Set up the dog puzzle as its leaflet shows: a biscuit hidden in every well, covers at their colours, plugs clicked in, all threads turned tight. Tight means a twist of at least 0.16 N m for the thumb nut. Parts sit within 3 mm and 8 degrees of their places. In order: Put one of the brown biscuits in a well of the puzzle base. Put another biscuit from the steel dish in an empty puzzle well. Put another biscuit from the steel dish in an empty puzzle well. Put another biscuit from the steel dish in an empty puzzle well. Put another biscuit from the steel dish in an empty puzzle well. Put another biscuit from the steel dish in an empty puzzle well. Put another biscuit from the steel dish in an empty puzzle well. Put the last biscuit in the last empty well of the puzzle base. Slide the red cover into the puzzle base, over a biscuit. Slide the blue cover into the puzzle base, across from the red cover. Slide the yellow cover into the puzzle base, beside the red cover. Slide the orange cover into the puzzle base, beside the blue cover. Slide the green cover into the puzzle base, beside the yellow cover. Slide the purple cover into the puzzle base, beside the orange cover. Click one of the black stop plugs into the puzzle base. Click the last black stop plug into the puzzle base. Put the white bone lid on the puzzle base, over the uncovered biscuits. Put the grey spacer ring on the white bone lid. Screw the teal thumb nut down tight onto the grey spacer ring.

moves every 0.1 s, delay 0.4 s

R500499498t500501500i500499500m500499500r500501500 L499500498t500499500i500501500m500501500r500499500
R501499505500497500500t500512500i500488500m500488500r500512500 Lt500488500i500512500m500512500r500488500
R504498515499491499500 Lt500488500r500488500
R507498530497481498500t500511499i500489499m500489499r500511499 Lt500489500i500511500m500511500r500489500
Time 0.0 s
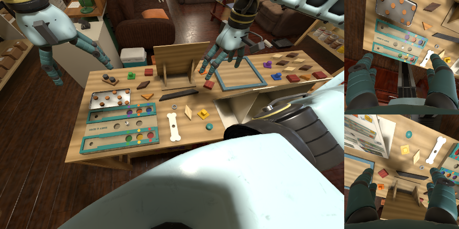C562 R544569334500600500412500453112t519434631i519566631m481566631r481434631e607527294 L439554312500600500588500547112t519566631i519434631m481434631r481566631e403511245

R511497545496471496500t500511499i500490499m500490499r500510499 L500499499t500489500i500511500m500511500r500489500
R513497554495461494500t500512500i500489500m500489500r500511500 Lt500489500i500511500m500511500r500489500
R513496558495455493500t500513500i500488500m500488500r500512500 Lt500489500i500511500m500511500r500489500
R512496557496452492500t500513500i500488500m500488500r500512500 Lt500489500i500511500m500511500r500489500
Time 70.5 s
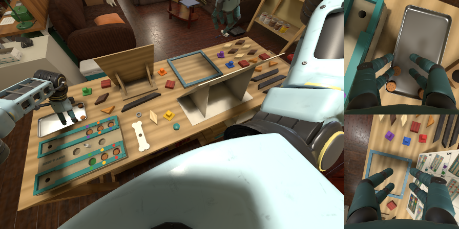C562 R560566400527594521562500421032t519476631i519524631m481524631r481476631e574514316 L367629311468590471431499573031t519524631i519476631m481476630r481524631e401554255

L496500502
hold
hold
L499500499
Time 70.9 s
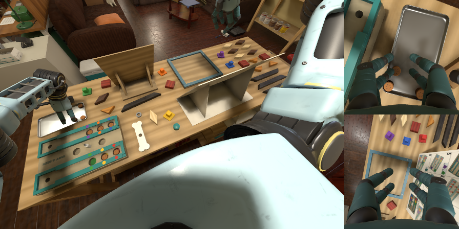C562 R560566400527594521562500421032t519476631i519524631m481524631r481476631e574514316 L366629313468590471431499573031t519524631i519476631m481476631r481524631e404556258

hold
hold
hold
hold
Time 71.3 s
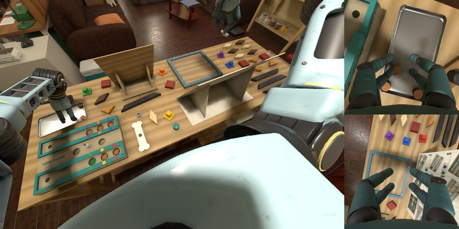C562 R560566400527594521562500421032t519476631i519524631m481524631r481476631e574514316 L365629314468590471431499573031t519524631i519476631m481476631r481524631e406557259

L500498497
L500495497500501500500
L500492498500506500500
L500489498500513500500
L499487499500526500500
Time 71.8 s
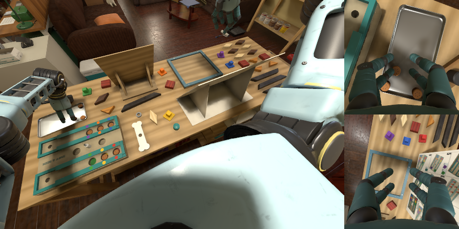C562 R560566400527594521562500421032t519476631i519524631m481524631r481476631e574514317 L365629314468590471431499573031t519524631i519476631m481476631r481524631e406557260

L500486499500537499500
L501488498500545499500
L503491498500549499500
L505497497500551499500e475481466
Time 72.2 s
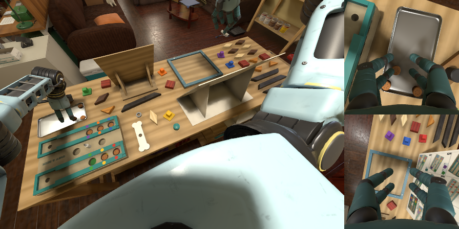C562 R560566400527594521562500421032t519476631i519524631m481524631r481476631e574514316 L365627314465590474438499579031t519524631i519476631m481476631r481524631e401553255

L506502497500551499500e478488467
L506507498499547499500e483495471
L504509499499541500500e487500476
L502509500500532500500e491503483
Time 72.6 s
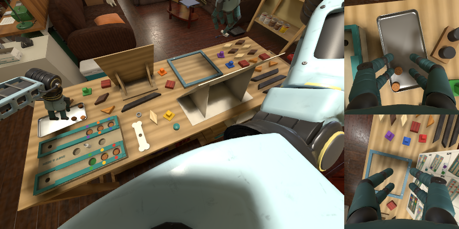C562 R560565400527594521562500421032t519476631i519524631m481524631r481476631e574514317 L365623315457590494485499599031t519524631i519476631m481476631r481524631e390545244

L501507500500523500500e494503488
L501504500500514499500e497503493
Le499502497
hold
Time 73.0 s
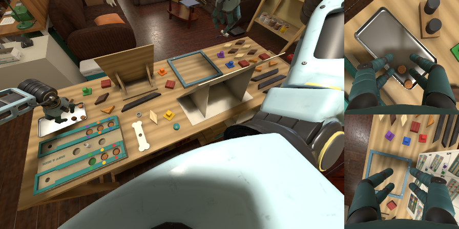C562 R560565400527594521562500421032t519476631i519524631m481524631r481476631e574514317 L366625315460590516538500593031t519524631i519476631m481476631r481524631e385544236

L500499499
hold
hold
hold
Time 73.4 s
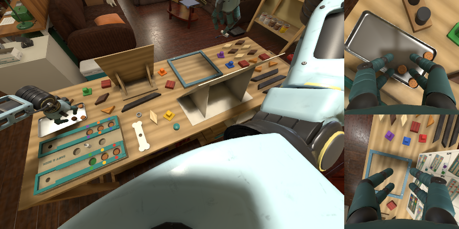C562 R560565400527594521562500421032t519476631i519524631m481524631r481476631e574514317 L367627316464591522553500585031t519524631i519476631m481476631r481524631e384544233

L500506499
L500512500
L500515500
L500513500
L500508499
hold
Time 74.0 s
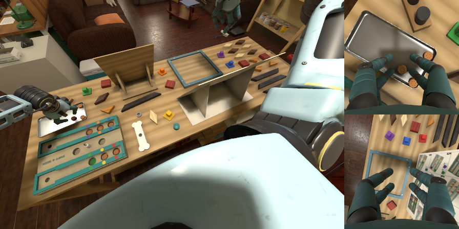C562 R560565400527594521562500421032t519476631i519524631m481524631r481476631e574514317 L367627316464591522552500585031t519524631i519476631m481476631r481524631e384545234

hold
hold
hold
hold
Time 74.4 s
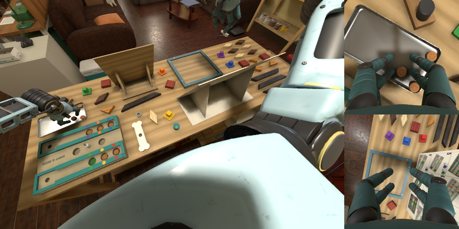C562 R560565400527594521562500421032t519476631i519524631m481524631r481476631e574514317 L367631316464591522552500585031t519524631i519476631m481476631r481524631e385547235

hold
L500502499t500488500i500512500m500512500r500489500
hold
Lt500494500i500506500r500490500
Lt500499499i500501499m500502499r500499499
Lt500497499i500505498m500507497r500494498
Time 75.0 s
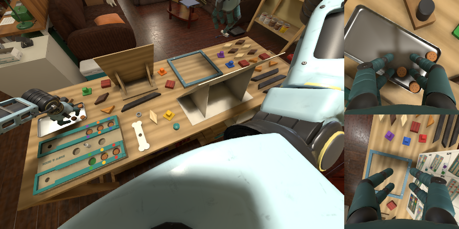C562 R560565400527594521562500421032t519476631i519524631m481524631r481476631e574514317 L366631316464591522552500585026t519521631i519478631m481477631r481522631e385547235

L500503499t500493497i500510496m500512495r500489496
Lt500492497i500512495m500515494r500487495
L500501498501499500500t500495498m500515495
L501492497501497500500i500504498
L504482493501494500500t500504501i500495502m500505499r500496499
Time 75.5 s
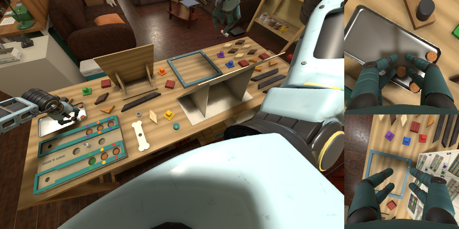C562 R560565400527594521562500421032t519476631i519524631m481524631r481476631e574515317 L366631316464591522553500585008t519512630i519488630m481481631r481517631e385547236

L512471482500483500500m500505499
L522466469500471500500e497479490
L530467458500461500500t500498500i500502499m500510497r500491497e498480492
L534471453500456500500t500495498i500507497m500515495r500487495e500482496
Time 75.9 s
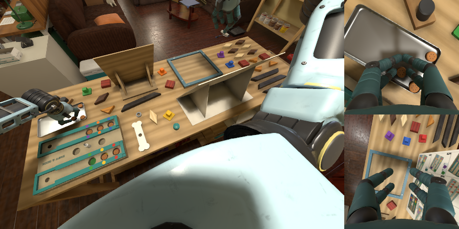C562 R560565400527594521562500421032t519476631i519524631m481524631r481476631e574514317 L367630316464591522551500586000t519508629i519494627m481482631r481517631e384546234

L534477453499453500500i500507497
L534481454499452499500r500487495
L534484455498451499500t500501501i500499501m500509497r500491497
L534487455498451499500t500504502i500495502m500505498r500495499
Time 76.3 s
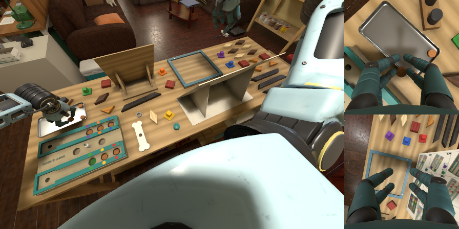C562 R560565400527594521562500421032t519476631i519524631m481524631r481476631e574514317 L374620306459590510521498598002t519510629i519491629m481482631r481518631e383539230

L534489455498451499500
L535491455498451499500t500499500i500501500m500510497r500491497
L537494454499451499500t500495498i500507497m500514495r500486495e497500491
L538496454498451499500
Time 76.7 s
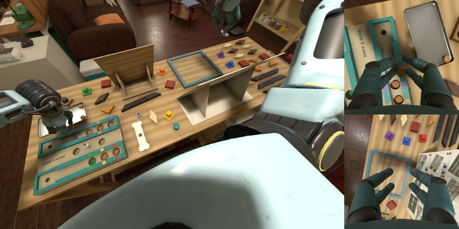C562 R560565400527594521562500421032t519476631i519524631m481524631r481476631e574514317 L385614291460591488467498594000t519508629i519493628m481482631r481518631e383537229

L539501453498452499500i500504498
L540505454498453499500t500501500i500499500m500509497r500491497
L538514458499457499500t500504501i500495502m500505498r500495498
L532522464499462499500
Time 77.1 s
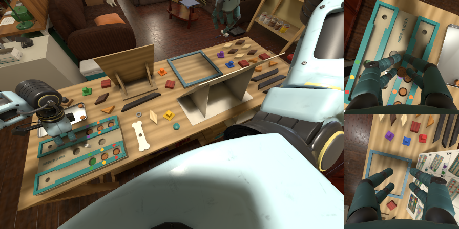C562 R560565400527594521562500421032t519476631i519524631m481524631r481476631e574515317 L398611276474591469422498562000t519508629i519494628m481483631r481518631e382537225

L522525474499471499500t500499500i500501500m500509497r500490497
L513524485499479499500t500495498i500506497m500514495r500486495
L507516493
hold
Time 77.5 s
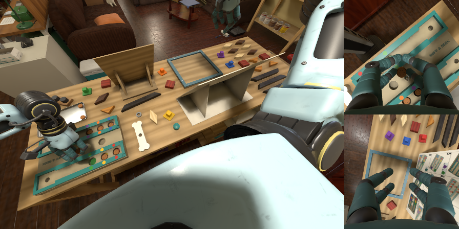C562 R560565400527594521562500421032t519476631i519524631m481524631r481476631e574514317 L411614261493591460401499516002t519510629i519492629m481482631r481518631e380540219

L501503498500498499500t500501501i500499501m500509497r500491497
Lt500504502i500495502m500505499r500495499
L500500498
Lt500499500i500501500m500510497r500490497
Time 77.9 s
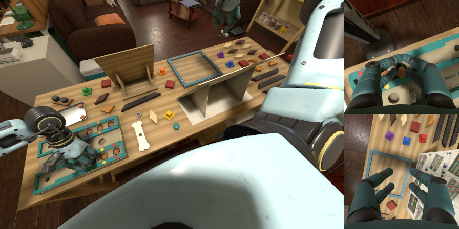C562 R560565400527594521562500421032t519476631i519524631m481524631r481476631e574514317 L416621257503591458400500493000t519507628i519494627m481483631r481517631e379543217

Lt500495498i500507497m500514495r500486495
hold
hold
Lt500501500i500499500m500509497r500491497
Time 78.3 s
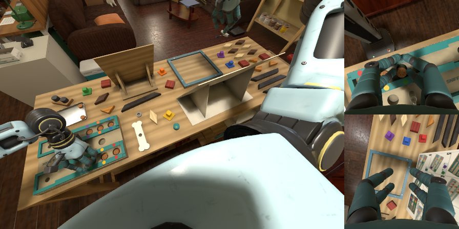C562 R560565400527594521562500421032t519476631i519524631m481524631r481476631e574514317 L416621256504591458400500492004t519511630i519490629m481482631r481518631e379544217

Lt500504501i500495502m500505498r500495498
hold
L500499500t500499500i500501500m500509497r500490497
Lt500495498i500507497m500514495r500486495
hold
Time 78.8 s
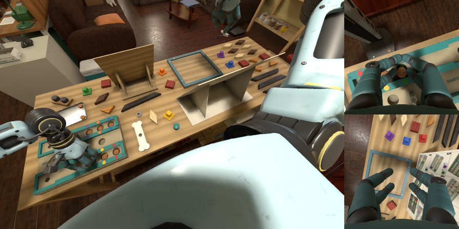C562 R560565400527594521562500421032t519476631i519524631m481524631r481476631e574514317 L416621256504591458400500492000t519509629i519493628m481482631r481518631e379544217

L501500499i500504498
Lt500501500i500499500m500509497r500491497
Lt500504502i500495502m500505499r500495499
hold
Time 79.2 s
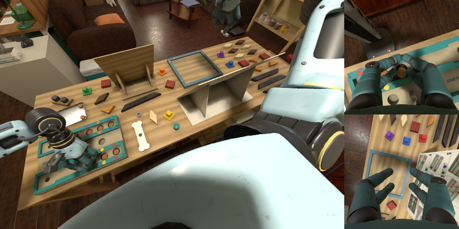C562 R560565400527594521562500421032t519476631i519524631m481524631r481476631e574514317 L416621257504591458400500492000t519507628i519494628m481483631r481517631e379544217

Lt500499500i500501500m500510497r500490497
Lt500495498i500507497m500514495r500486495
L499501498t500496498i500506497m500513495r500487495
L499506498t500503500i500498500m500507497r500493497
L499510497t500512502i500487503m500498499r500502499
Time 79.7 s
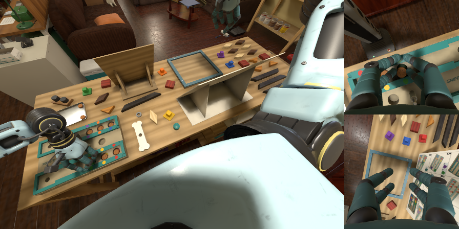C562 R560565400527594521562500421032t519476631i519524631m481524631r481476631e574514317 L416621257504591458400500492003t519510630i519491629m481482631r481518631e379544217

L499511498t500515502i500482503m500494500r500506500
L499508498500501501500t500512502m500493500r500506500
Lr500505500
Lm500498500r500502500
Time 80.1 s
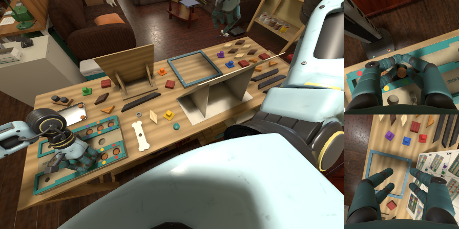C562 R560565400527594521562500421032t519476631i519524631m481524631r481476631e574514317 L416623256504591458400500492005t519512629i519491628m481482631r481518631e379544217

L501500499500500500500
L500497499e501496503
L500488500500501500500
L497478503500505500500
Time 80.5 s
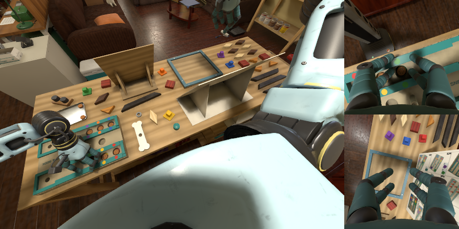C562 R560565400527594521562500421032t519476631i519524631m481524631r481476631e574514317 L416625256503591458400500492031t519524631i519476631m481476631r481524631e379545218

L490472513500517500500
L483472523500530500500
L477476532500540500500
L475481536499545500500
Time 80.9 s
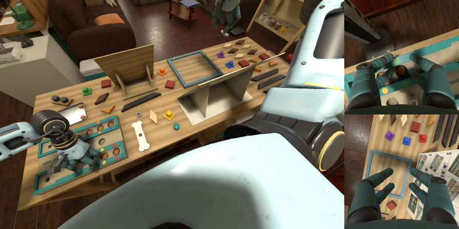C562 R560565400527594521562500421032t519476631i519524631m481524631r481476631e574515317 L415622257502591458400500494032t519524631i519476631m481476631r481524631e379543218

L475486537500546501500
L476490536500547501500e508489520
L476493535501547501500
L477496535501548501500
